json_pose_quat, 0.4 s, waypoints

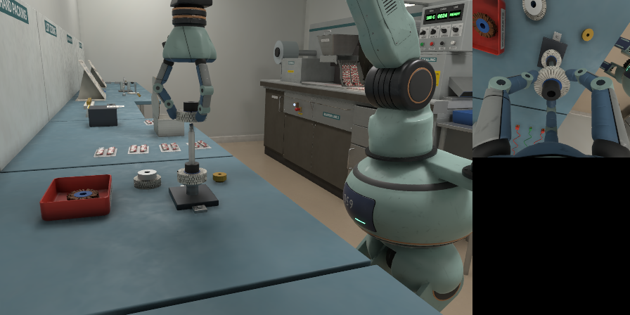R 478 110 175, 0 0 -100, -99 11 0, 48, tips 0 -31 146, 29 17 147, -28 17 146. Base. Camera 533 784 264, -20 -95 -26, -98 20 2
{"arm": {"position": [0.478, 0.110, 0.175], "rotation": [0.000, 0.668, -0.744, 0.000], "gripper": 0.048, "thumb": [0.000, -0.031, 0.146], "index": [0.029, 0.017, 0.147], "middle": [-0.028, 0.017, 0.146]}, "base": [0.000, 0.000, 0.000]}

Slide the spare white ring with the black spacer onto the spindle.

{"arm": {"position": [0.479, 0.109, 0.140], "gripper": 0.034, "thumb": [0.000, -0.020, 0.142], "index": [0.014, 0.009, 0.142], "middle": [-0.014, 0.008, 0.141]}}
